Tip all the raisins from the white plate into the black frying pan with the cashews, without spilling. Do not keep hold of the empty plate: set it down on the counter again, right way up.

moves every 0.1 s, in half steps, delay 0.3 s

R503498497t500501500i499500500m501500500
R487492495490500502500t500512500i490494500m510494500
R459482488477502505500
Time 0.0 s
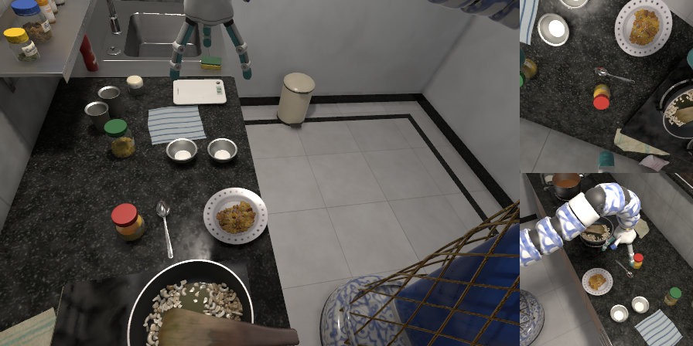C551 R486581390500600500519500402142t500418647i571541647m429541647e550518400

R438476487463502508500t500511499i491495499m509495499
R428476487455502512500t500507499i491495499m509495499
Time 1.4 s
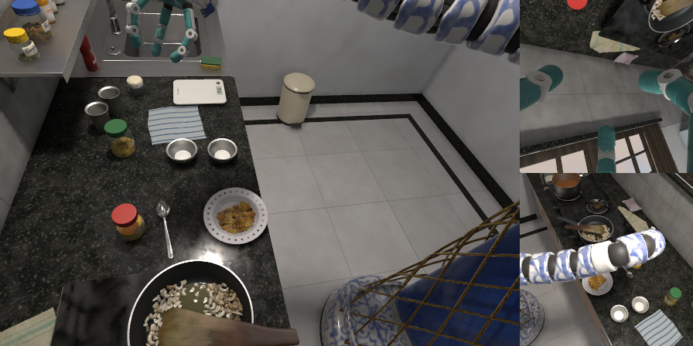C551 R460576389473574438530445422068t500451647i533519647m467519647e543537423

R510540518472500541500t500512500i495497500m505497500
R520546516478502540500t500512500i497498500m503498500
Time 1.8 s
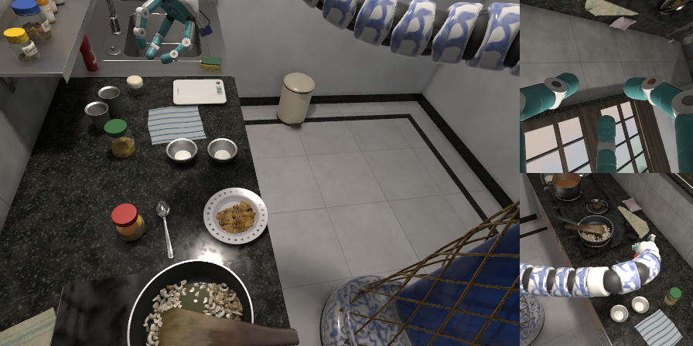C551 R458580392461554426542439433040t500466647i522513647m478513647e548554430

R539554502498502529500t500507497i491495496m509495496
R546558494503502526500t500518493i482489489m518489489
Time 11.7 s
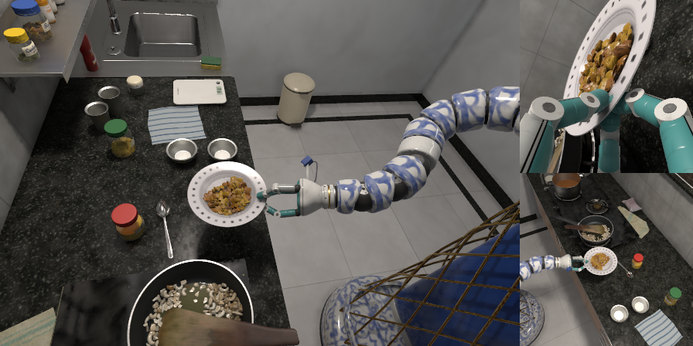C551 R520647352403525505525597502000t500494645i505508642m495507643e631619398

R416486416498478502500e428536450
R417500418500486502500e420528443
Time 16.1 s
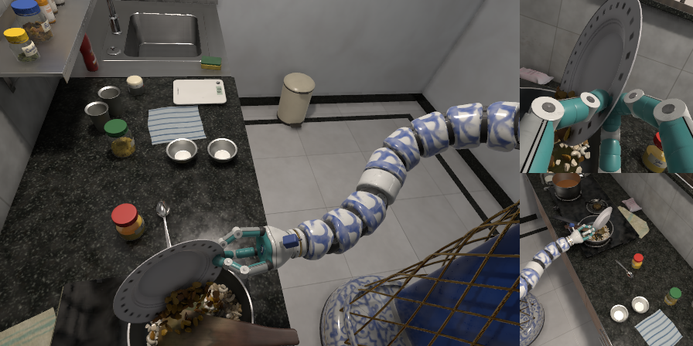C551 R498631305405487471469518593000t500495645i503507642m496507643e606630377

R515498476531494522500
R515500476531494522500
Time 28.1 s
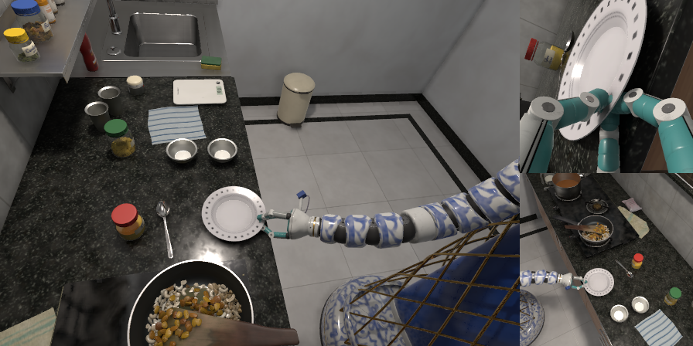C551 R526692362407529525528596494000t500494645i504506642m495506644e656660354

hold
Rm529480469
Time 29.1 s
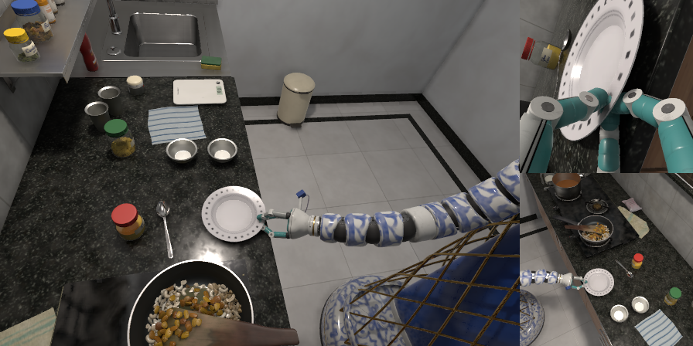C551 R526692362409532524531595492000t500492646i504507643m495506644e656659354

R535496482497500488500t500490500i509502503m490503501
R555492480t500498500m494501501e546492494
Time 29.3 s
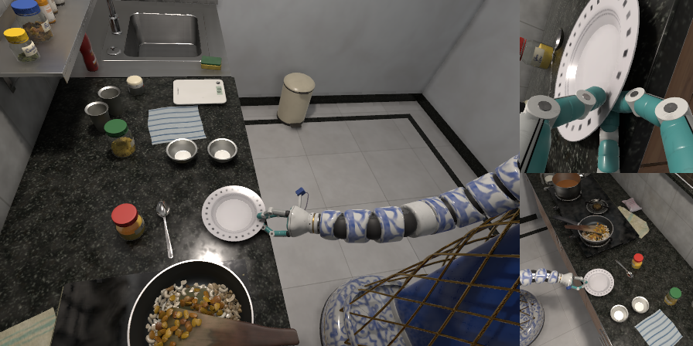C551 R526692362411539524537592490005t500490646i506508643m492508645e654657359

R577476477500500500500t500489500i513506501m485508501e574490484
R593456476501500506500t500482501i518509501m483509501e596486479
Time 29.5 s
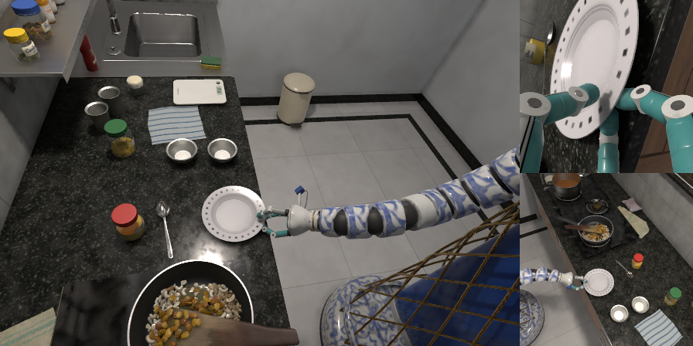C551 R528692362413545522543589489018t500481646i512510644m487510645e653656363

R595428477504500509500t500488501i513506501m489506501e601478484
R582400480505500513500t500483500i517509500m485508500e588470491
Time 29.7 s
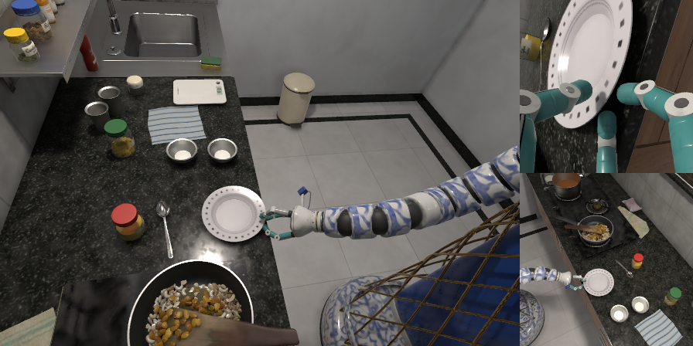C551 R531692360414547522545588488026t500478646i516511646m482511646e655655363

R561412487t500477500i522513500m479512500
R533438493t500467500i530517500m471517500
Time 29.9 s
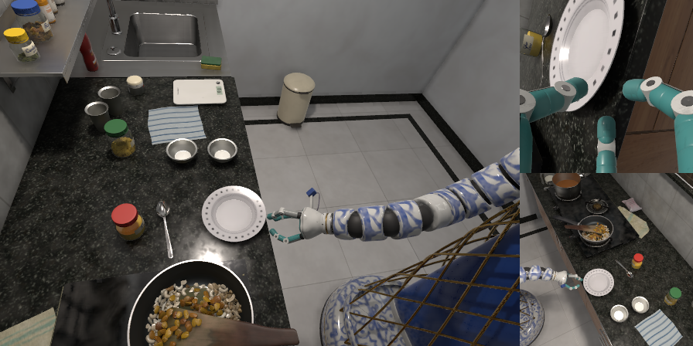C551 R538689358414546522545589488044t500469646i524515646m473516646e662654362

R514470497501502506500t500467500i532519500m468519500
hold
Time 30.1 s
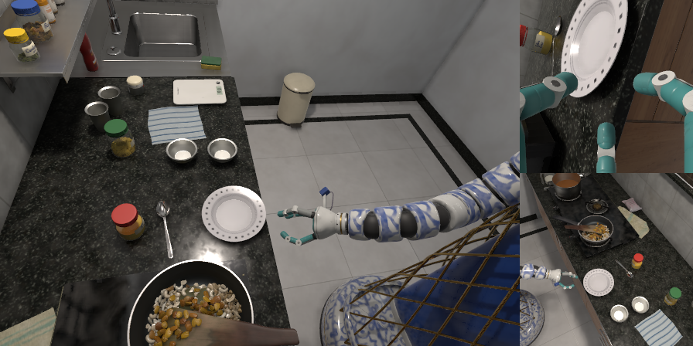C551 R545683356413544522542590489060t500462647i532518647m467519647e670652361

hold
Rt500494499
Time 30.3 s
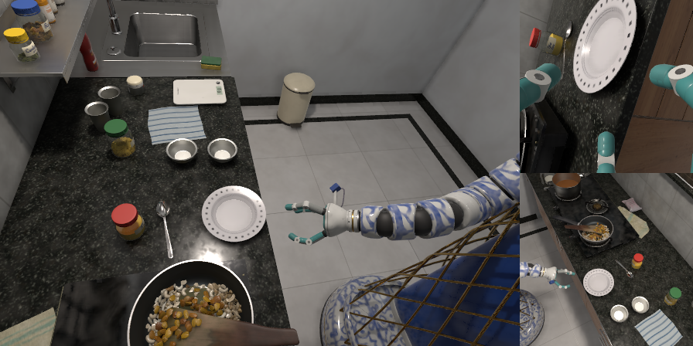C551 R549676355412542523541591490097t500442648i549528647m451528648e673649362

hold
Rt500498500
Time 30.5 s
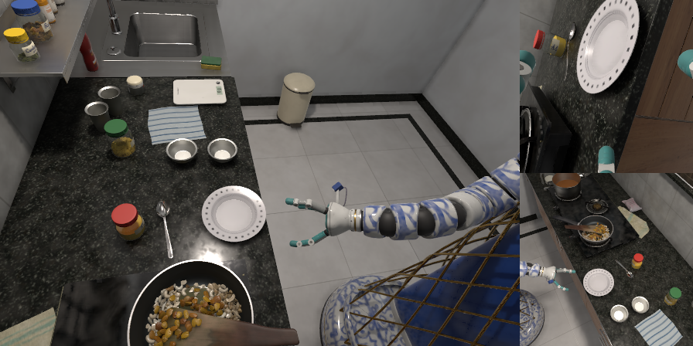C551 R549675355412541523539591489140t500423647i568539647m432540648e674649361

hold
Rt500501500
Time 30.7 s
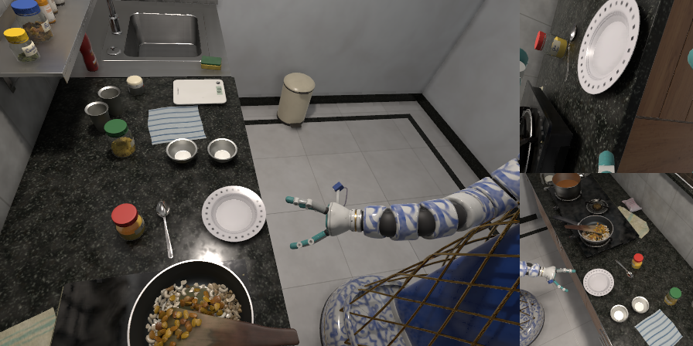C551 R549675355412540523539591489142t500420647i571541647m429541647e675649360

hold
hold
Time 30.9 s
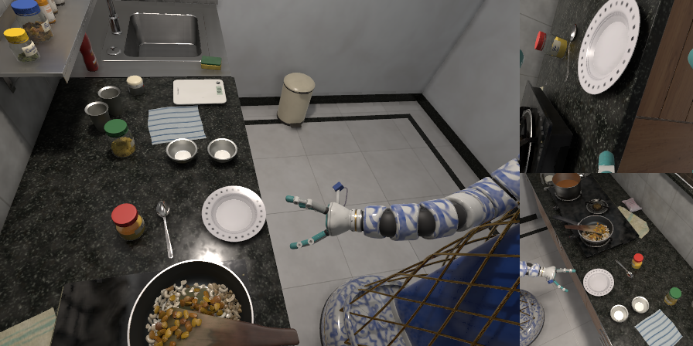C551 R549675356412540523539592489142t500417647i571541647m429541647e675649360

hold
hold
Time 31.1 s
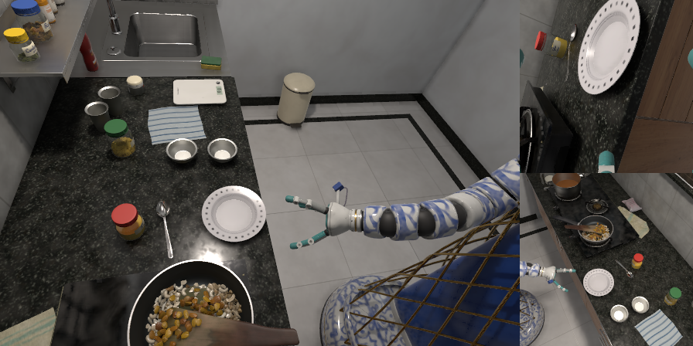C551 R549675355412540523539592489142t500418647i571541647m429541647e675649360

hold
hold
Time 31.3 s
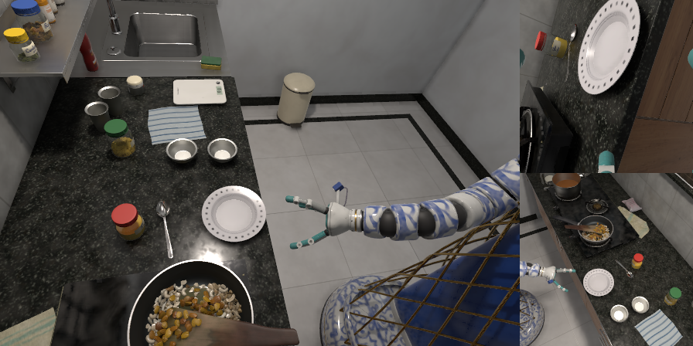C551 R549675356412540523539592489142t500418647i571541647m429541647e675649360

hold
hold
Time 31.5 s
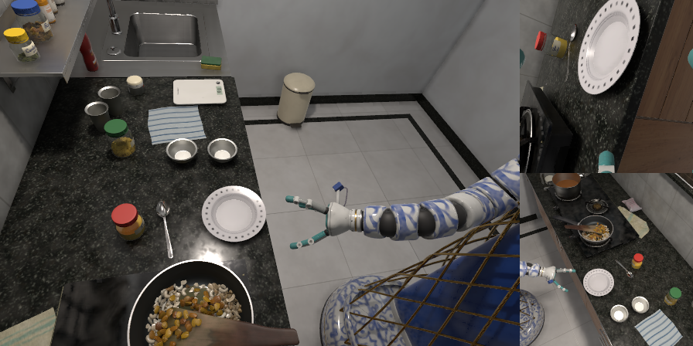C551 R549675356412540523539592489142t500418647i571541647m429541647e675649360

hold
hold
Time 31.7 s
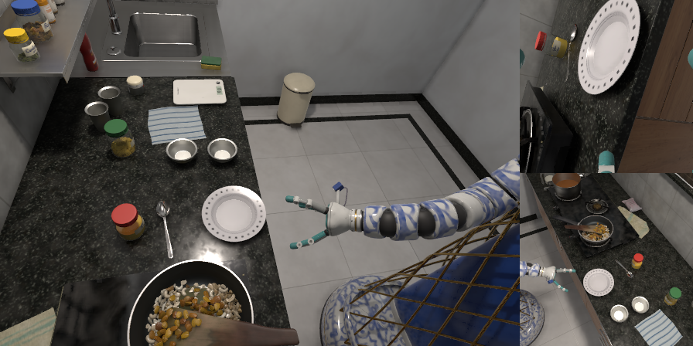C551 R549675356412540523539592489142t500418647i571541647m429541647e675649360

hold
hold
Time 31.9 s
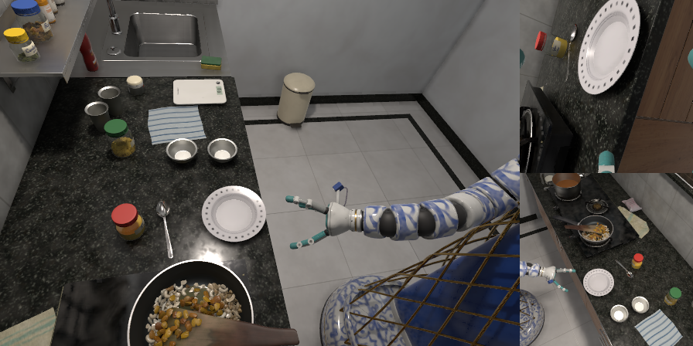C551 R549675356412540523539592489142t500418647i571541647m429541647e675649360

hold
hold
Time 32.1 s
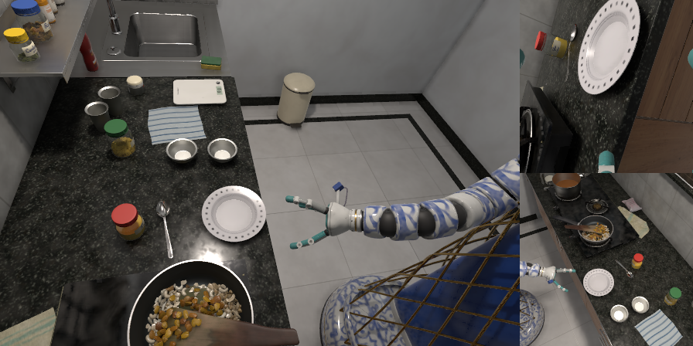C551 R549675356412540523539592489142t500418647i571541647m429541647e675649360

hold
hold
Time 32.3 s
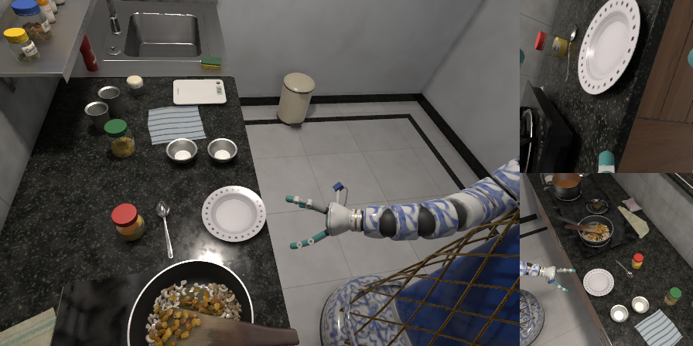C551 R549675356412540523539592489142t500418647i571541647m429541647e675649360

hold
hold
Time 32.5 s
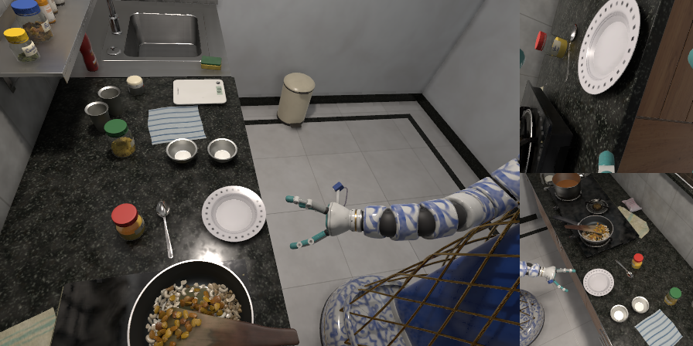C551 R549675356412540523539592489142t500418647i571541647m429541647e675649360

hold
hold
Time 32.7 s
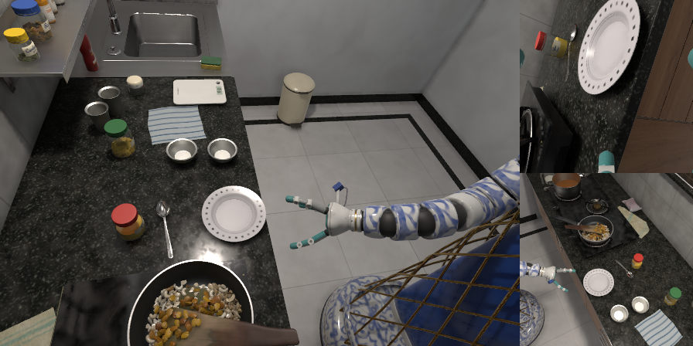C551 R549675356412540523539592489142t500418647i571541647m429541647e675649360

hold
hold
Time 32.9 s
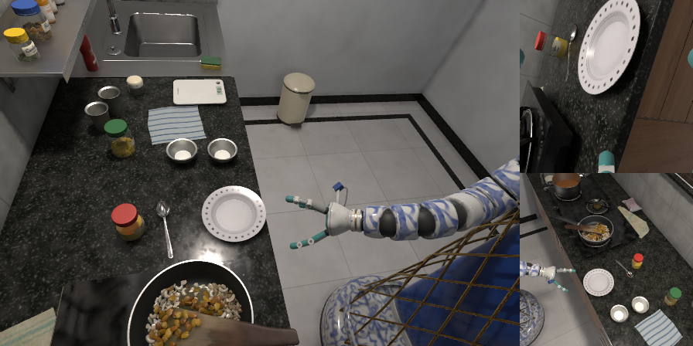C551 R549675356412540523539592489142t500418647i571541647m429541647e675649360

hold
hold
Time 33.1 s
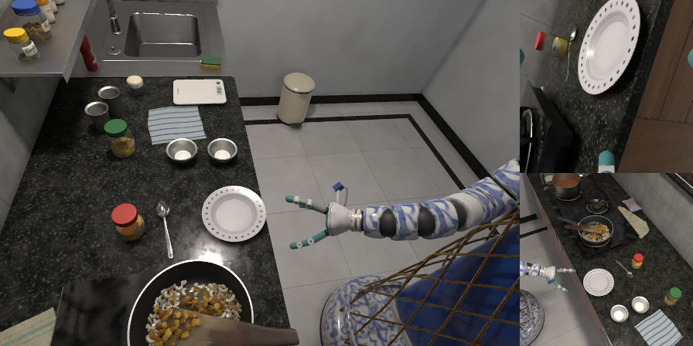C551 R549675356412540523539592489142t500418647i571541647m429541647e675649360

hold
hold
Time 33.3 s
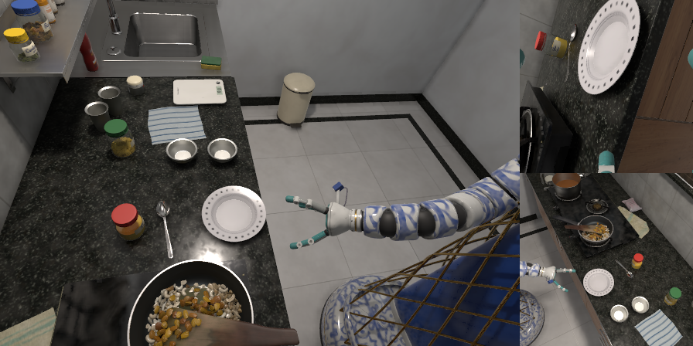C551 R549675356412540523539592489142t500418647i571541647m429541647e675649360

hold
hold
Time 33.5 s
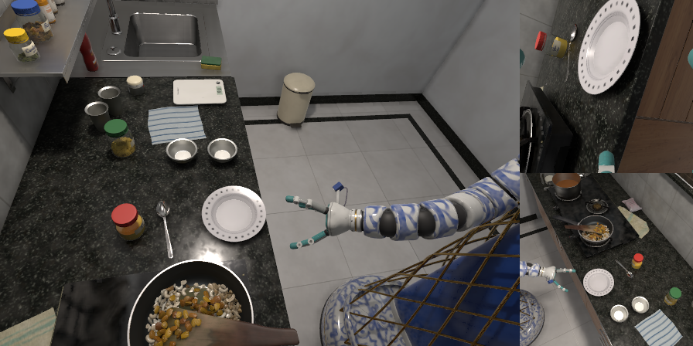C551 R549675356412540523539592489142t500418647i571541647m429541647e675649360

done
